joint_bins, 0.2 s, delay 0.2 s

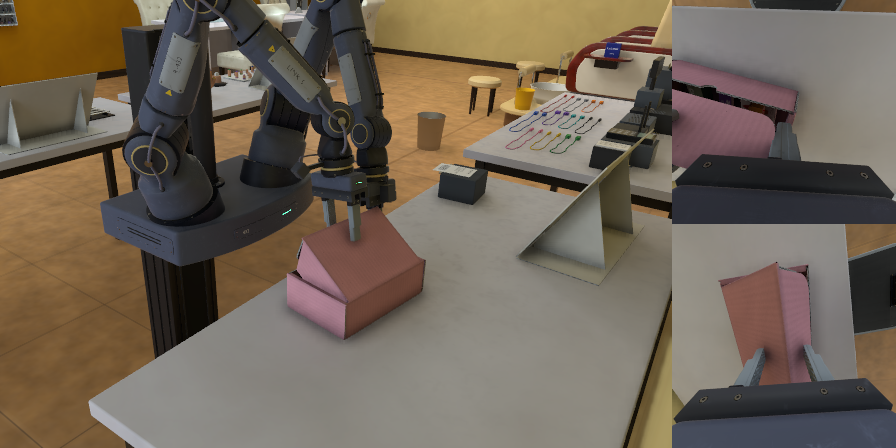R joints -35 35 -6 113 -35 39 -23, 410 -44 923, 18 -3 -98, -97 17 -18, 55. L joints -37 40 -25 121 9 13 6, 417 76 869, 22 -16 -96, 3 99 -16, 0. Torso joints 520. Base. Camera 969 -885 1409, -51 75 -42, 82 58 3

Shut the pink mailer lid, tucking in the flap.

118 130 119 133 117 120 143 111 128 128 128 128 128 128 128 0 128 128 128 128
